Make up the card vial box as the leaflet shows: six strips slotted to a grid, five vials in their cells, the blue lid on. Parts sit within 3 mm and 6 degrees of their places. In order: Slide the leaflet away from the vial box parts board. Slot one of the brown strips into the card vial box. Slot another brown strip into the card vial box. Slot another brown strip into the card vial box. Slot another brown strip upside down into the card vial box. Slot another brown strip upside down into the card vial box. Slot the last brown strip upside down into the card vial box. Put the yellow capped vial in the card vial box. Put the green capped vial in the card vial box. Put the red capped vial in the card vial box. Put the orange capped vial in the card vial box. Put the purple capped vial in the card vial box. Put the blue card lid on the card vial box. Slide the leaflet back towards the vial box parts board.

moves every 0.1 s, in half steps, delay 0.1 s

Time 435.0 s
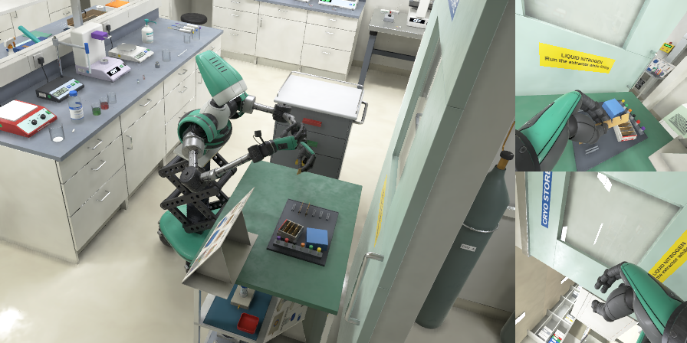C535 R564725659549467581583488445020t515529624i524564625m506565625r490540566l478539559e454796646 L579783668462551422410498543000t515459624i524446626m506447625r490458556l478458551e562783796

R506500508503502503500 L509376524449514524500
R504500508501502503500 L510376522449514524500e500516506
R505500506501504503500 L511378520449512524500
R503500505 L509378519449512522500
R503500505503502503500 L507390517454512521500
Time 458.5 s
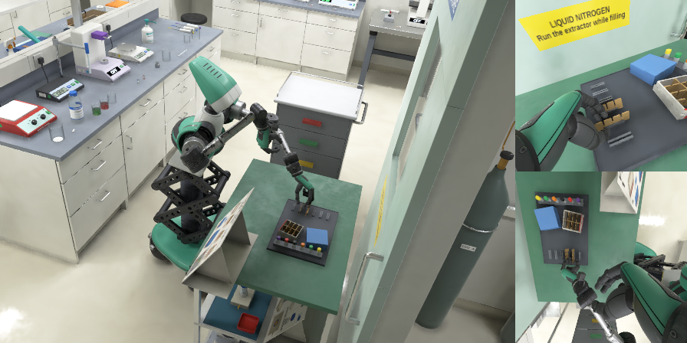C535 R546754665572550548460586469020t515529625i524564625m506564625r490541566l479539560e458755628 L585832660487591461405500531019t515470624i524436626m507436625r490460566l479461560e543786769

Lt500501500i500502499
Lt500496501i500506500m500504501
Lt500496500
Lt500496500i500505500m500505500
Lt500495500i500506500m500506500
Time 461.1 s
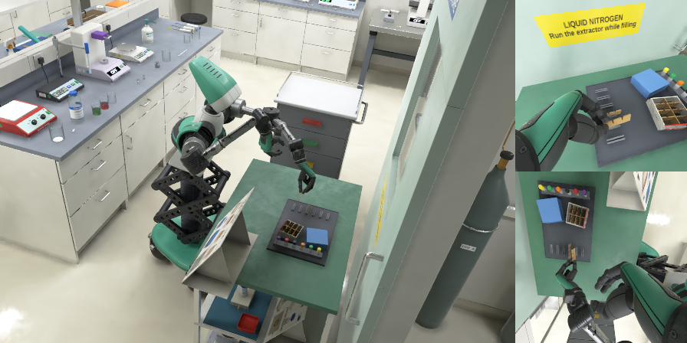C535 R550758665570545555465589471020t515529625i524564625m506564625r490541566l479539560e458757627 L583813663473584453404481521000t515461624i524449625m506448625r490458556l478459552e544777771

R520522498509488492500 L488464526484476558500e511484526
R521522498511488493500 L486466525486474558500e510494528
R524524497513486493500 L483468526487474557500e514506529
R524524497511486493500 L486464525485474556500e513512533
R523524499511486493500 L485466527484476558500e512518535
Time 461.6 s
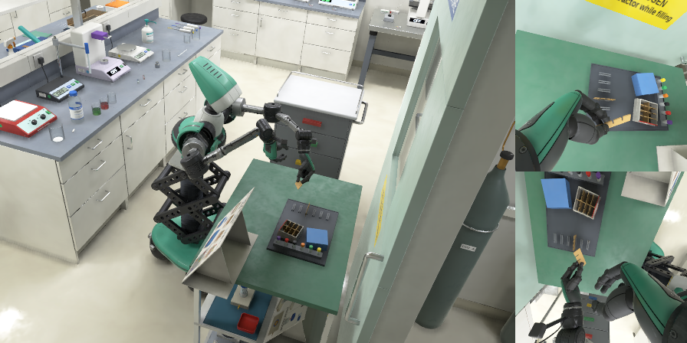C535 R556764664565534568475594477020t515529625i524564625m506564625r490541566l479539560e458762625 L578802669449552432425434505000t515461624i524449625m506448625r490457556l478458551e548775781

R521522500511488493500 L483466526484476558500e513520538
R520522498510488495500 L482468526485476556500
R520520498508490494500 L482470524487474557500
R517516499508492494500 L480466523484474558500
R515516498506492495500 L478466525484476558500
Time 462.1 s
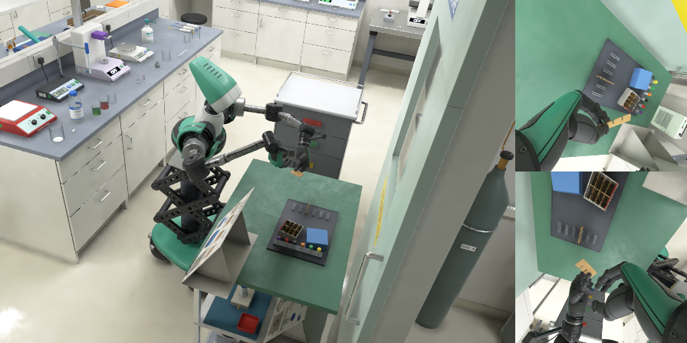C535 R561769664560525576482597482020t515529625i524564625m506564625r490541566l479539560e459764625 L574793674449518416462408503000t515461624i524449625m506448625r490457556l478458551e550779789

R511514499506492495500 L478468523485478554500
R510510501506494495500e502498501 L481470519487478548500
R509510499505496497500 L485476516489482541500
R508506500503496497500 L488480513491486531500
R504506499503496499500 L491490508494492519500
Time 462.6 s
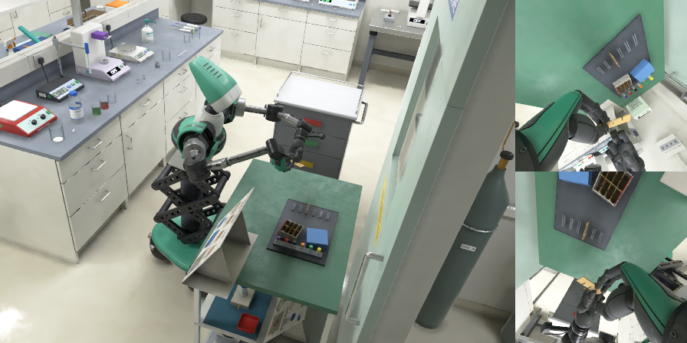C535 R564772664556519581487598486020t515529625i524564625m506564625r490541566l479539560e461765625 L570784678467487406505401512000t515461624i524449625m506448625r490457556l478458551e551786801

hold
L499498502499500502500
hold
hold
R503510509496500499500
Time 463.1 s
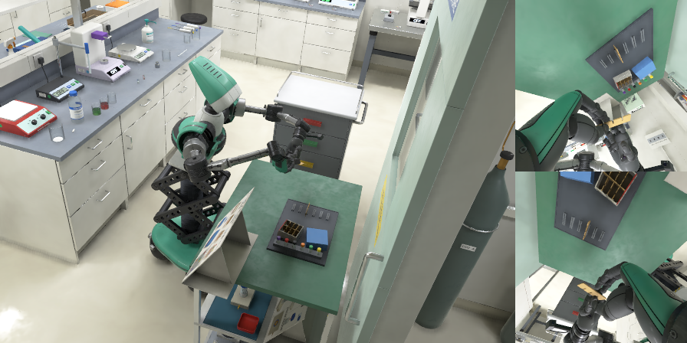C535 R565773664554518582487598487020t515529625i524564625m506564625r490541566l479539560e461765625 L569782680472482406513402515000t515461624i524449625m506448625r490457556l478458551e551788803

R509528519495498496500
R514534529495498496500
R518528535495500496500
R514516529
hold
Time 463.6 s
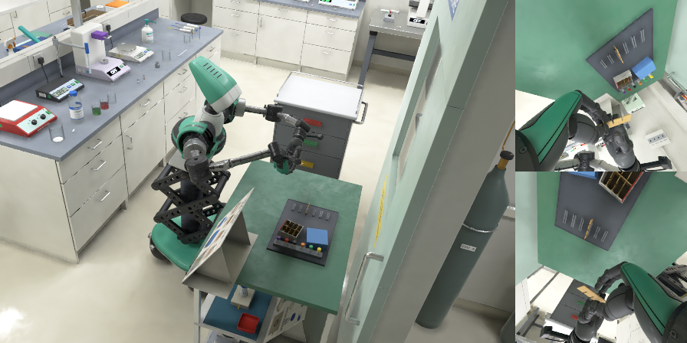C535 R568779669554519582490598483020t515529625i524564625m506564625r490541566l479539560e463766625 L569782679472482406513402515000t515461624i524449625m506448625r490457556l478458551e551788803

R499500502500500500500
L498500499
R500500500
R501500498
R497498495
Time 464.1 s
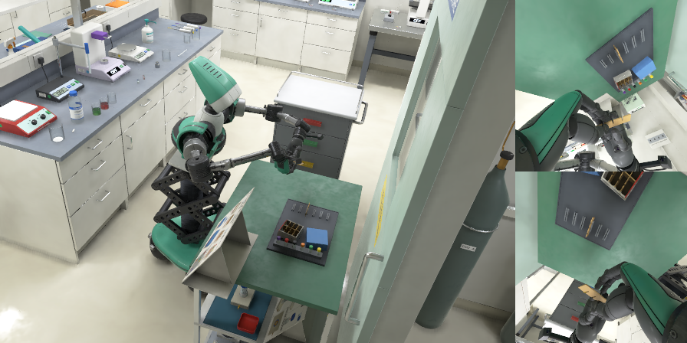C535 R568780671554520582490598483020t515529625i524564625m506564625r490541566l479539560e463765625 L569782679472482406513402515000t515461624i524449625m506448625r490457556l478458551e551788803

R497496495
hold
hold
Rt500502500
Rt500506500i500495500m500495500
Lm500505498r500499500
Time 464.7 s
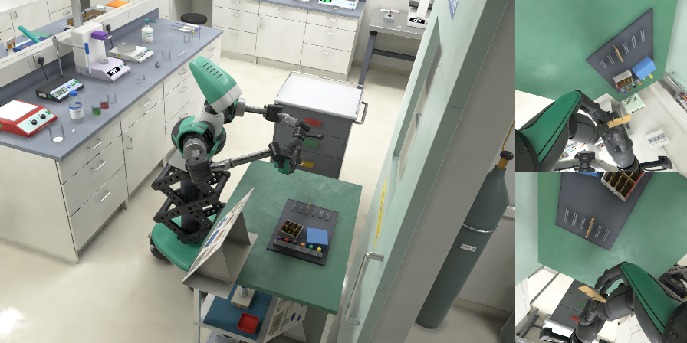C535 R568779670554520582490598483019t515530625i524564625m506564625r490541566l479539560e463766625 L569782680472482406513402515000t515461624i524449625m506448625r490457556l478458551e551788803

Rt500506500i500495500m500495500
Rt500505500i500495500m500495500
Rt500505500i500495500m500495500
Rt500505500i500495500m500495500
Rt500506500i500494500m500495500
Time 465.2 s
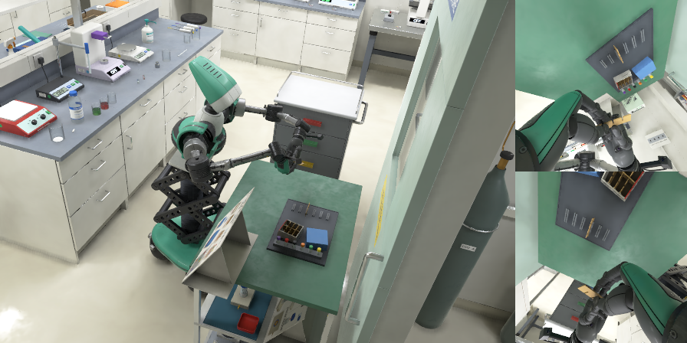C535 R568779670554520582490598483003t515538625i524555626m506556625r490541566l479539560e463766625 L569782680472482406513402515000t515461624i524449625m507448626r490457556l478458551e551788803

Rt500503498i500499499m500499499
Rt501507497i499498498m500498498r500500498l500500498
Rt501512495i498497497m499496497r500500497
Ri499496498l501500497
Rr500500497l501501497
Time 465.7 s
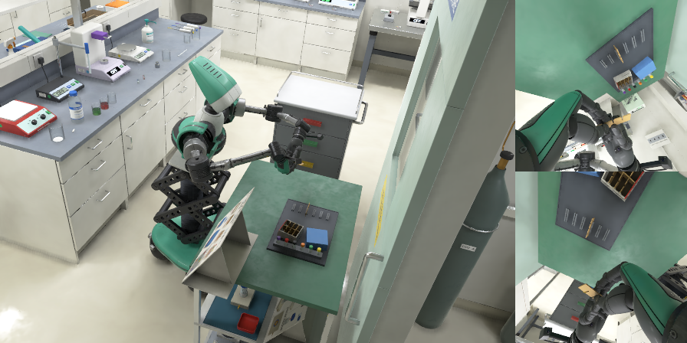C535 R568779670554520582490598483000t515541624i523554625m506554625r490540564l479539558e463766625 L569782679472482406513402515000t515461624i524449625m507448626r490457556l478458551e551788803

Ri499495499r500500497
Rl500500498 Lt500495498i499503499m499503499
Rr500500497l500500498 Lt500501500i500499500m500499500
hold
Rr500501497l500501498 Lt500501500i500498500m500498500
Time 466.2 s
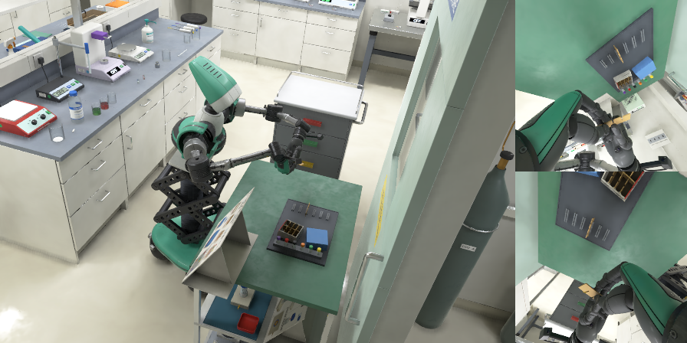C535 R568779670554520582490598483000t515541624i523554625m506554625r490540560l479540554e463766625 L569782679472482406513402515000t515463624i524448626m507447626r490457556l478458551e551788803

Lt500502500i500498500m500498500
Lt500503500i500497500m500497500
Rt501510497i499495498r500501498l500501498 Lt500509500i500489500m500490499r500500503l500500502
Lt500507500r500502506l500501504
Lt500504500r500501504
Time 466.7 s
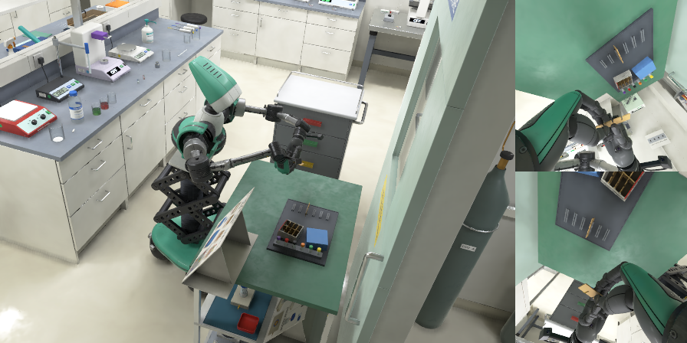C535 R568779670554520582490598483000t515541624i523553625m506554625r490542557l478541552e463766625 L569782680472482406513402515013t515468624i524441626m507440625r490457558l478458552e551788803

Lr500502505l501502505
Rr500501499 Lr500501504
Lr500502503l500500502
Lr500500502l500500502
Lr500500502
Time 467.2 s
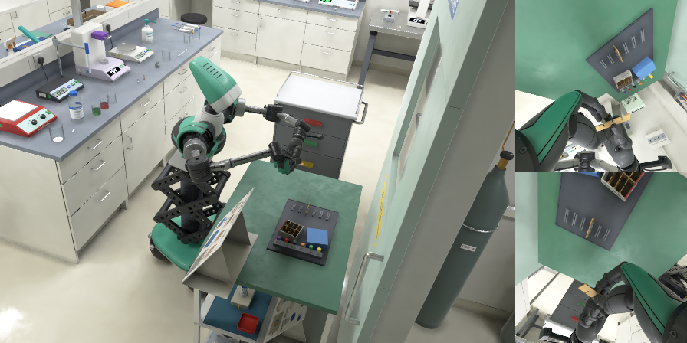C535 R568779670554520582490598483000t515541624i523553625m506554625r490543556l478541551e463766625 L569782680472482406513402515020t515471624i524436626m507436625r490460565l478460558e551788803

R497502484497498503500 L501500504
R495506463491496510500 L503500509
R495512436483496516500 L503502516
R493518414477496520500e520482508 L505502518
R490522398472494523500e527478513 L506502523e500498521
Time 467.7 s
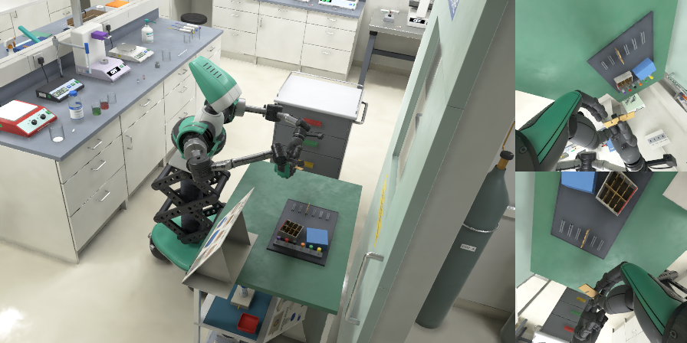C535 R567783658549534580481594472000t515541624i523553625m506554625r490543556l478541551e466764626 L570783682472482406513402515020t515471624i524436626m507436625r490460566l478460559e551789805

R488522390469492526500e535476515 L507502525
R489524386468492528500e547476519 L508500528
R492526384466492529500 L509502532
R495530388461492532500 L510498535
R499536395457492537500 L512496535
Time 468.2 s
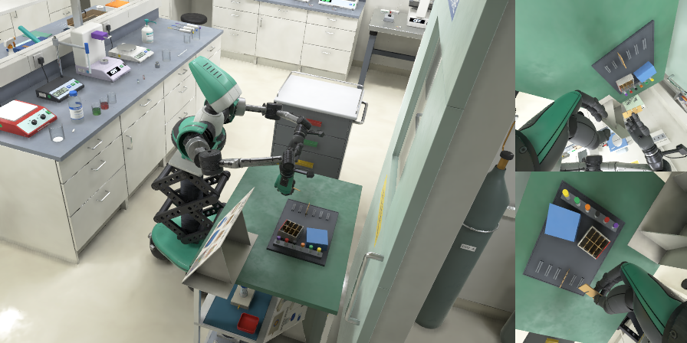C535 R564790631533562571465578448000t515541624i523553625m506554625r490543556l478541551e475759630 L572783689472482406513402515020t515471624i524436626m507436625r490460566l478460559e551789810

R504538411455490538500 L511494533
R509540431452490540500 L509494530
R513542452450488541500 L508496528
R518544470450488541500 L507496525
R520552481453490538500 L506496521
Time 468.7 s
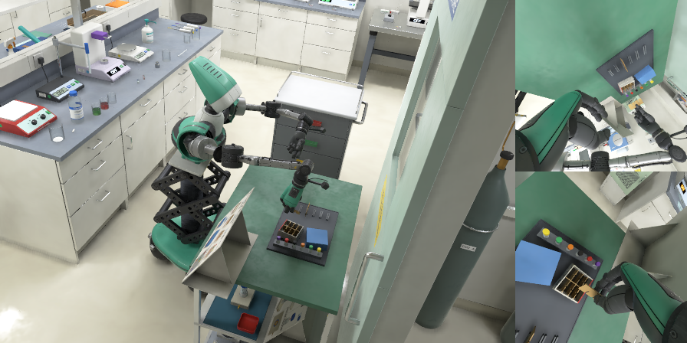C535 R564801610500591541451536421000t515541624i523553625m506554625r490543556l478541551e496758642 L575782697472482406513402515020t515471624i524436626m507436625r490460566l478460559e550789816

R519564485458490533500 L507496519
R516564490470492524500 L504498514
R510556495481496515500 L503498511
R503536497 L501496509
R500516500
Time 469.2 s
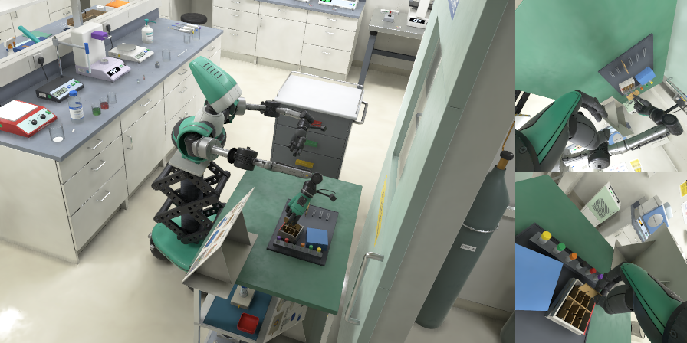C535 R567817606477596514452501413000t515541624i523553625m506554625r490543556l478541551e511770655 L576782701472482406513402515020t515471624i524436626m507436625r490460566l478460559e549790819

hold
hold
R500502500498500499500
R498508499493500502500
R494514500487500502500
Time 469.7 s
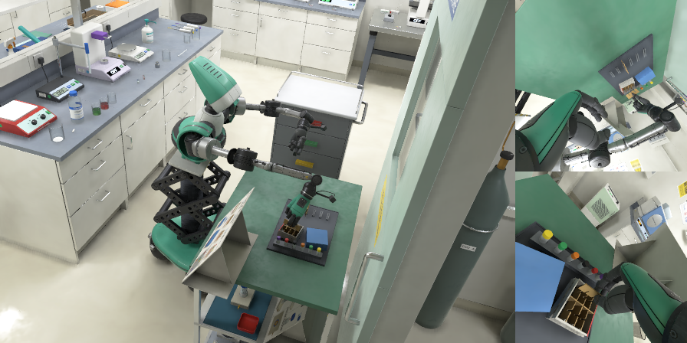C535 R567818606477596513452500413000t515541624i523553625m506554625r490543556l478541551e511770654 L576781702472482406513402515020t515471624i524436626m507436625r490460566l478460559e549790820

hold
R496504501
hold
L500500500
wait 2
R499500502499500502500
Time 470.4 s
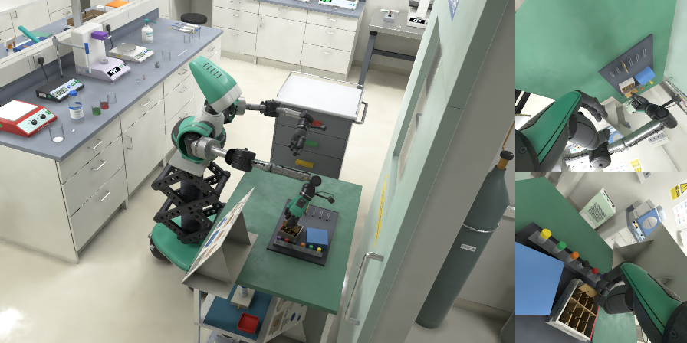C535 R566820606476597508451495413000t515541624i523553625m506554625r490543556l478541551e509769652 L576782702472482406513402515020t515471624i524436626m507436625r490460566l478460559e549790819

R499504502
R500508500
R500508500
R502508501
R503506499t500509497
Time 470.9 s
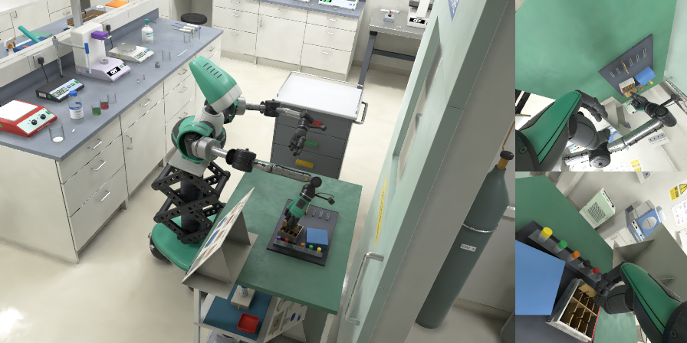C535 R566821606475597508451495413000t515541624i523553625m506554625r490543556l478541551e509770652 L576782701472482406513402515020t515471624i524436626m507436625r490460566l478460559e549790819

R503502499499500497500
R500502500494502492500e483480486
R496504501492500485500
R491506501493500483500
R492506504492500485500
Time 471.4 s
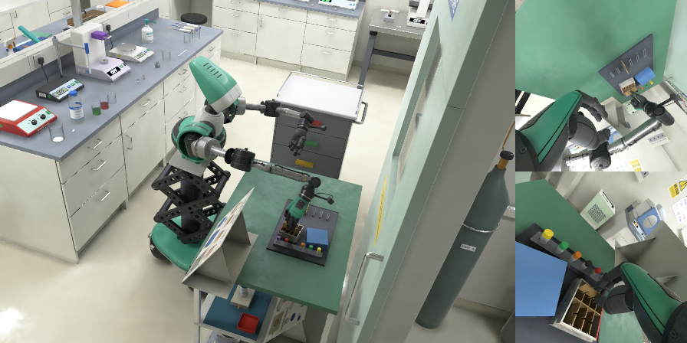C535 R566823606482598504451495413000t514541624i523553625m506554625r490543556l478541551e504765647 L576782702472482406513402515020t515471624i524436626m507436625r490460566l478460559e549789819

R494506505495500490500
R495508503498500493500
R497508501
R499506502
hold
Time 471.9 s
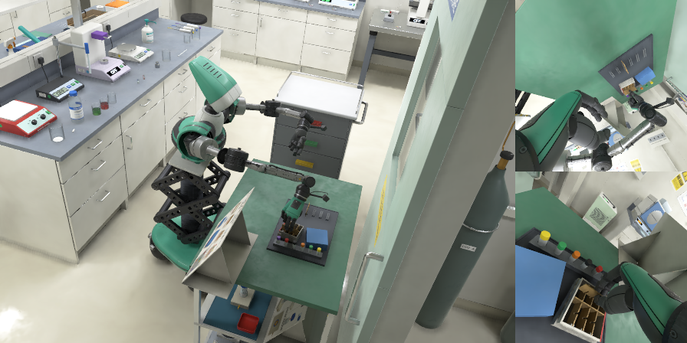C535 R565825607489599501450495413000t514541624i523553625m506554625r490543556l478541551e500764644 L576782702472482406513402515020t515471624i524436626m507436625r490460566l478460559e549789819

hold
hold
R498504499497500497500
R498506499494498494500
hold
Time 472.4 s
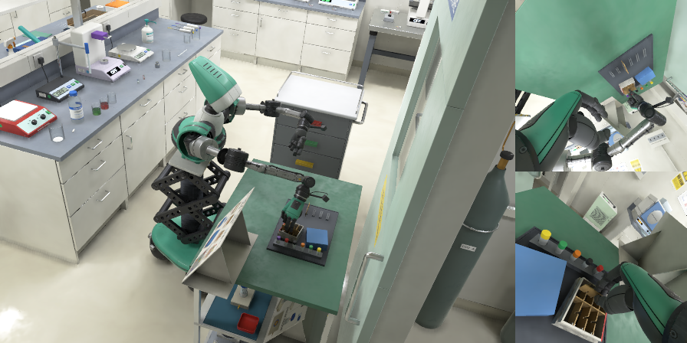C535 R565825607490599500450495413000t514541624i523553625m506554625r490543556l478541551e500764644 L576782702472482406513402515020t515471624i524436626m507436625r490460566l478460559e549789819

R498500499499500497500
hold
hold
Rt500505498i500499499m500500499
Rt500498499i500502500m500503500
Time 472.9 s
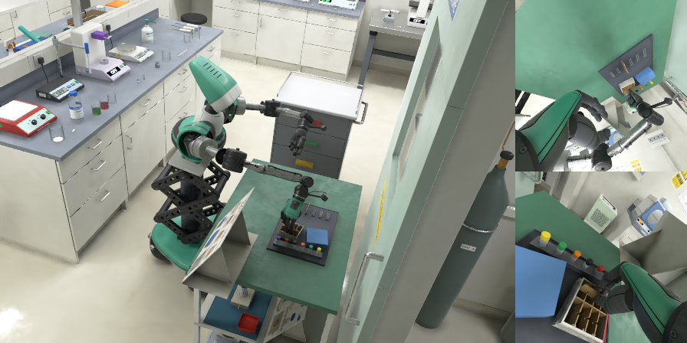C535 R565826607492600498451494413000t514541624i523553625m506554625r490543556l478541551e499764643 L576782702472482406513402515020t515471624i524436626m507436625r490460566l478460559e549789819

Rt501498499i500503500m501503500
Rt501498499m501503500
R500500500t500495500i500502500
Rt499495501i499502500m499501500
hold
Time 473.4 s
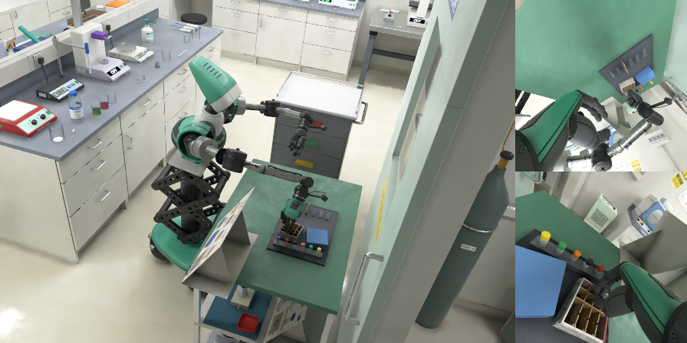C535 R565826607492600498451494413004t515538623i523556625m507558625r490543556l478541551e499764643 L576782701472482406513402515020t515471624i524436626m507436625r490460566l478460559e549789819

Rt499498501
Rt500500501m499500500
hold
Rt501500501
Rt501498501
Rt501496500
R498498499t500496500i501503501m501503501r500498508l501498507 L501500498501500498500
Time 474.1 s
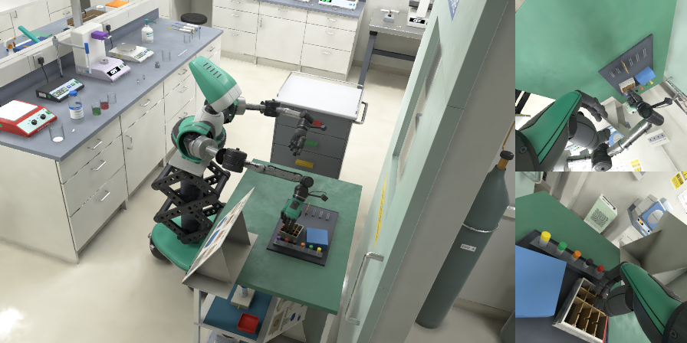C535 R565826607492600498451494413007t515536624i522558625m505558625r490543556l478541551e499764643 L576782702472482406513402515020t515471624i524436626m507436625r490460566l478460559e549789819

R500482500t500492500i501506501m501506501 L505506489502506488500
R499462502501500498500t500492500i501506500 L511514478505510476500
R496442507506500494500t500496500 L514524467507516463500
R491432516512502487500t500499500r500500502l500500502 L517530457511520451500
R484430531522504475500t500501500 L519532452513522445500
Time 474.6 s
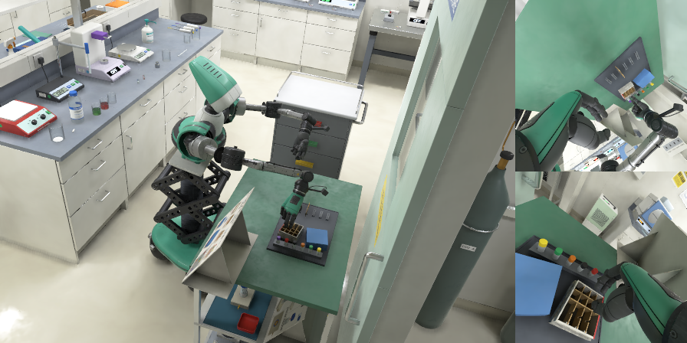C535 R565815609497600502450500413021t515528624i524564625m506564626r490541564l479539558e495759641 L579787695459496409489401510020t515471624i524436626m507436625r490460566l478460559e551787810

R478436543529506467500r500500502 L520532448514522442500e505466437
R476438549535508463500 L521532446513522439500e501466437
R476440551537508463500 L518532447513522439500
R476440551537506463500 L518534447512522441500
R476442551535506463500 L518536447514522442500
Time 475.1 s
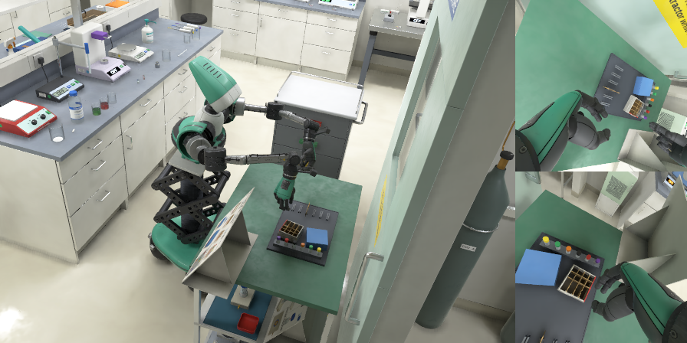C535 R561800621526593527451537421020t515529624i524564625m506564626r490541566l479539559e479756632 L583796684447528420446416506020t515471624i524436626m507436625r490460566l478460559e551781797

R478442552535506461500 L519534445515522440500
R478444552537506461500 L517534445513522439500
R478446552537506463500 L517534447512522441500
R480444552537506463500 L517536447512522441500
R480446552537506463500 L515536446513524439500e480492450
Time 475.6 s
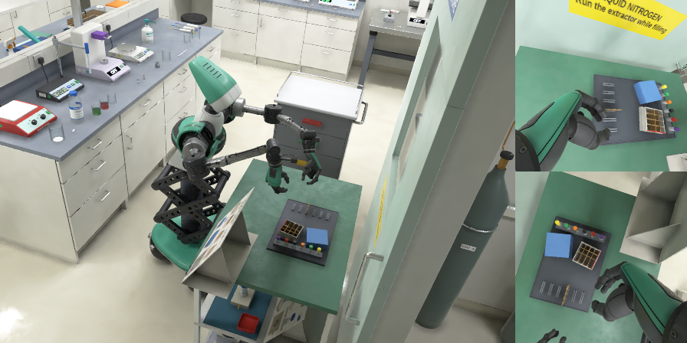C535 R556783637559563551469576443020t515529624i524564625m506564626r490541566l479539559e457764625 L589808669458566438411458515020t515471624i524436626m507436625r490460566l478460559e547777778

R480448552535506463500 L512540447512524441500e479494452
R483454547531504468500 L513548452511520445500
R485460541527502473500 L511556457509518450500
R490470532522502477500 L508556469506512466500
R493478523515502484500 L505550483502506482500
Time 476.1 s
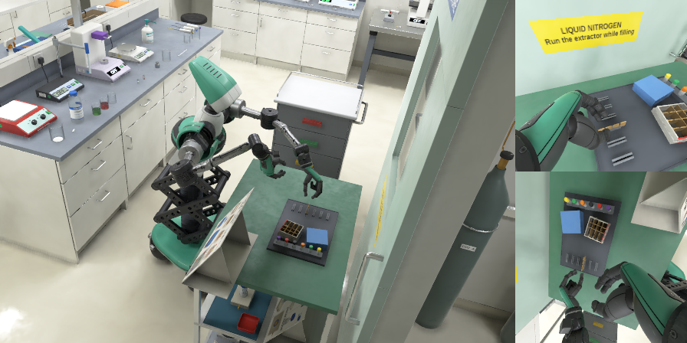C535 R552771648574530560490593465020t515529624i524564625m506564626r490541566l479539559e445772623 L593821658482586452405497531020t515471624i524436626m507436625r490460566l478460559e541780766

R496486511509502490500 L502530494
R498494506503500497500
hold
hold
L500514500
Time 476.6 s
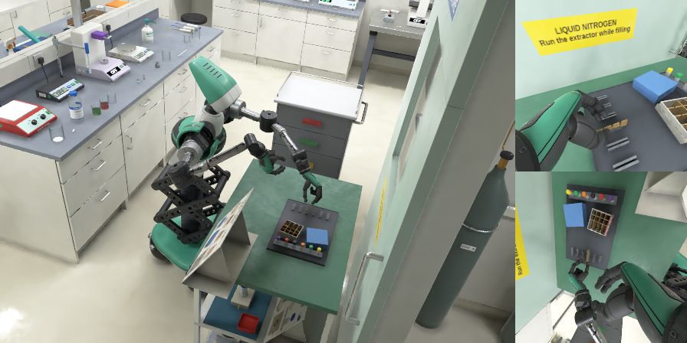C535 R552769650576525560494595469020t515529624i524564625m506564626r490541566l479539559e444773623 L593825657484586452405500531020t515471624i524436626m507436625r490460566l478460559e541781766

L500528500
L500534500
L500528500
L500516500
L500506500
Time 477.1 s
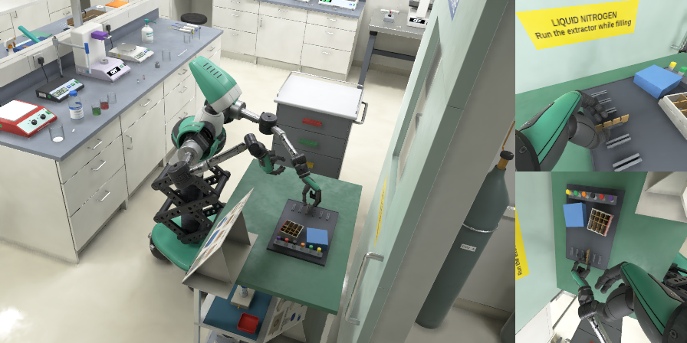C535 R552769650576525560494595469020t515529624i524564625m506564626r490541566l479539559e444773623 L593832657484586452405500531020t515471624i524436626m507436625r490460566l478460559e541785766

hold
hold
Lt500497500i499504500m500502500
Lt500495500i499506500m500505500
Li500506500
Lt500496500i500506500m500505500
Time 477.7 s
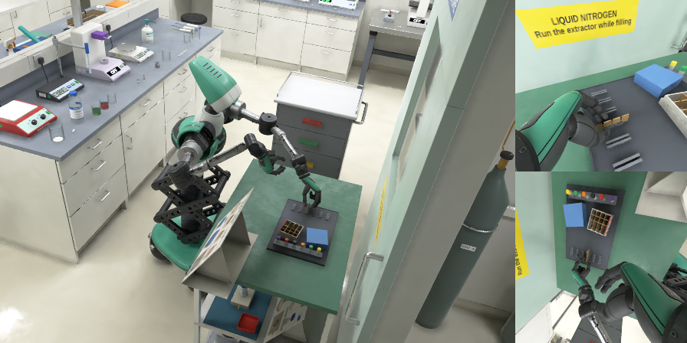C535 R552769650576525560494595469020t515529624i524564625m506564626r490541566l479539559e444773623 L593832657484586452405500531013t515467624i523440626m507439625r490460566l478460559e541785765

Lt500496500i500506500m500505500
Lt500496500i500506500m500505500
Lt500496500i500506499m500505500
Lt500496500m500505500
Lt500499499i500502499m499501499
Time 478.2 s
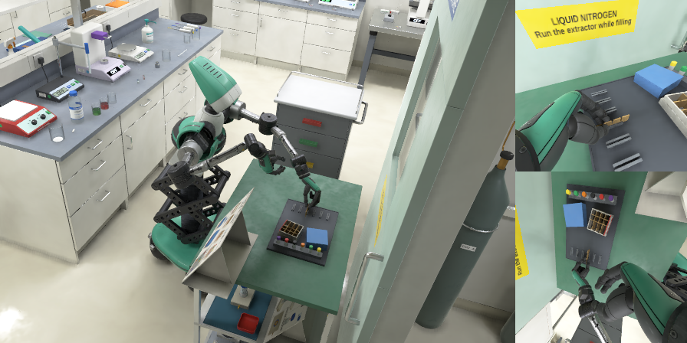C535 R552769650576525560494595469020t515529624i524564625m506564626r490541566l479539559e444773623 L593832657484586452405500531001t515462625i524448626m507445626r490460566l478460559e541785765

Lt500495498i499503499m499502498r500500499
Lt501490496i498505498m499504497r500500497l501500498
Lt501489496i498506498m500505497
Lr500500497l501499497
Lt501491497i498507497r500500497
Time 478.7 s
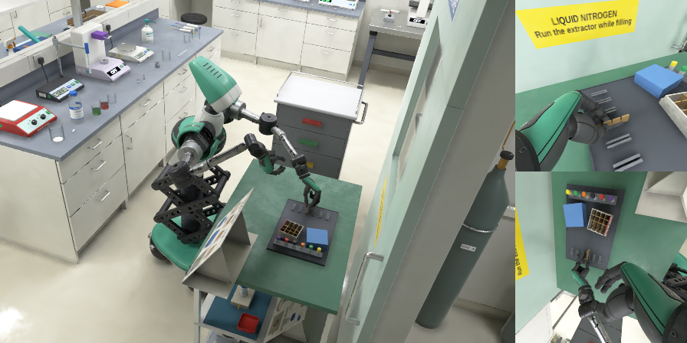C535 R552769650576525560494595469020t515529624i524564625m506564626r490541566l479539559e444773623 L594832657484586452405500531000t515460623i524448626m507446625r490460563l479460557e541785765

Lm499505498l501500498
Lr500500497l500500498
hold
R499500502 L497494501r500499497l500500498
R503502503501500498500 L497472501
R506504506503498499500 L497446501499498502500m500506497r500499497l500499498
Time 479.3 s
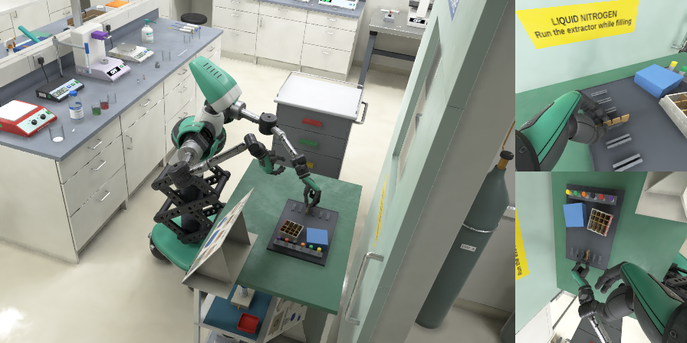C535 R552769650576525560494595469020t515529624i524564625m506564626r490541566l479539559e444773623 L593832657484586452405500531000t515460624i524448625m506446625r490459559l479460553e541784766

R508504507503498499500 L496424507496494511500
R510506507505496497500 L492416512492488527500
R514508509505496497500 L488430519487482542500m500504498r500499499l500499499
R515508511505496497500 L485448522482478551500
R515508511505496497500 L482460524480476557500e517488534
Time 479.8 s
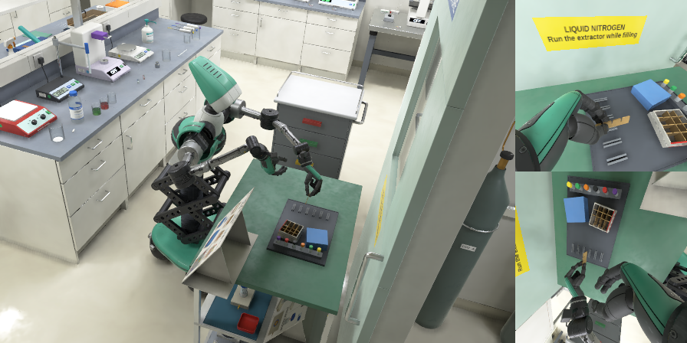C535 R555771652574521563496596472020t515529624i524564625m506564626r490541566l479539559e445773623 L591813660472577443404481522000t515460624i523448625m507447625r490458556l478458551e543779770

R517510512505496497500 L482462526482474559500e514486536
R517512512505496497500 L480462525482474559500e515494538
R519510514508496496500 L478462525480474559500
R519512514508496496500 L477466526480474559500
R517510512506496495500 L480464525482474557500
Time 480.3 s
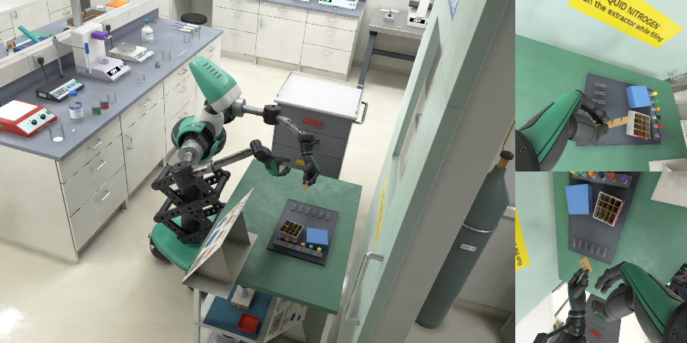C535 R560773655573515567500597478020t515529624i524564625m506564626r490541566l479539559e447773623 L585802665456545422422437508000t515460624i523448625m507447625r490458556l478458551e548778781

R515508511505496497500 L478464525482476557500
R514508510505496497500 L476464524480476559500
R514508510505496497500 L476464524480474559500e509518551
R512506510505496497500 L474466523480474557500
R510504507 L475466521482476553500
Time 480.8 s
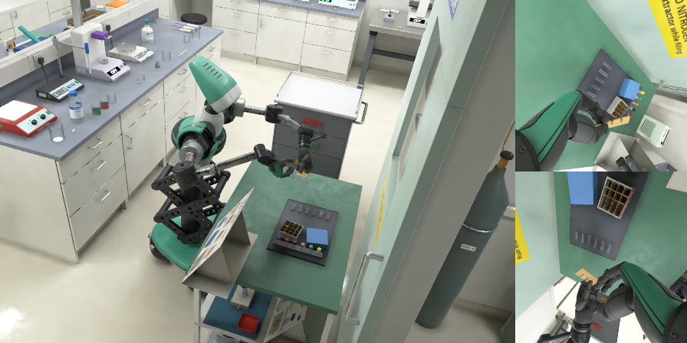C535 R564776658571511570503598482020t515529624i524564625m506564626r490541566l479539559e449772623 L580792670461511409457410507000t515460624i523448625m507447625r490458556l478458551e550782790

R508506507503498499500 L477470520483480549500
R509506505504498499500 L481474515486484540500
R505504504 L486482510491490529500
L492490506495494515500
R499500502
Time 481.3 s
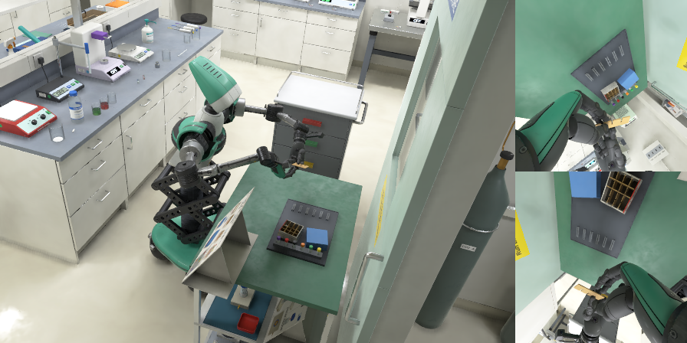C535 R566777659569508572504599485020t515529624i524564625m506564626r490541566l479539559e451772623 L575784674479486403493401516000t515460624i523448625m507447625r490458556l478458551e551786800

hold
hold
hold
R500498500
R505502504499500497500
R514512510496498492500e503492503
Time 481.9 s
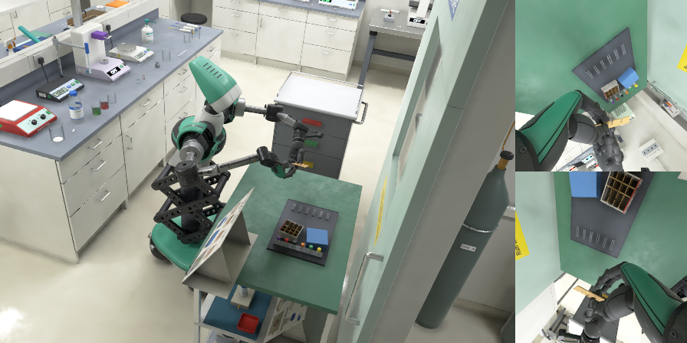C535 R566777660569508572505599485020t515529624i524564625m506564626r490541566l479539559e451772623 L575784674480485403495401516000t515460624i523448625m507447625r490458556l478458551e551786801

R522518517492498491500 L500498500
R526516523492500491500
R526516525
R523510522497500497500
R516502515
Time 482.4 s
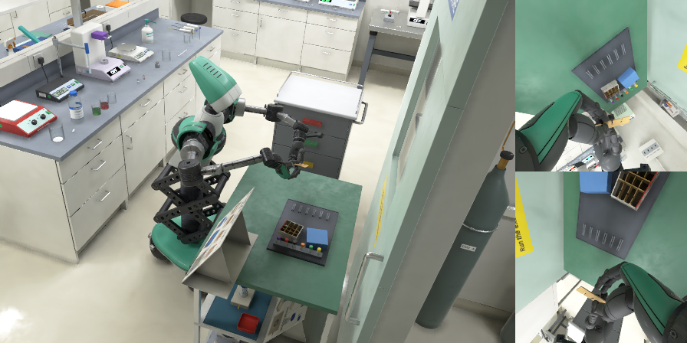C535 R572781665569507572510597480020t515529624i524564625m506564626r490541566l479539559e454770623 L575784674480485403495401516000t515460624i523448625m507447625r490458556l478458551e551786800

R508500509
hold
hold
Rt500503500i500498500m500496499
Rt500505500i500495500m500494499
Rt500505500
